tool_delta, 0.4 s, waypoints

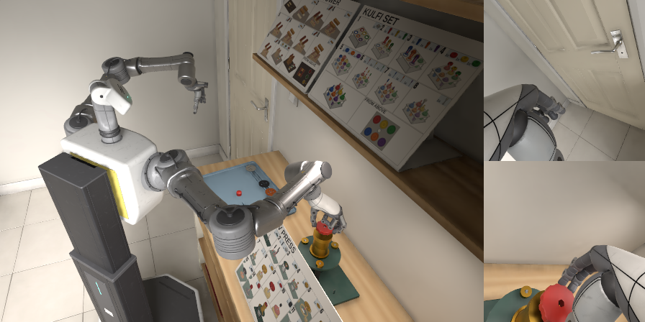R 289 845 783, -1 100 0, 93 0 -36, 52, tips 13 16 134, 26 84 135, 7 84 135, -11 47 60. L -209 765 1518, 0 100 0, -16 0 -99, 104, tips 9 10 133, 25 -112 135, 6 -113 135, -11 -113 131. Base. Camera 1083, 0 59 81, 100 -1 0

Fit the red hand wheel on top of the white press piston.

R500500504500500501485t500518497i499491499m500491498r500500500 L500500500 B500500500
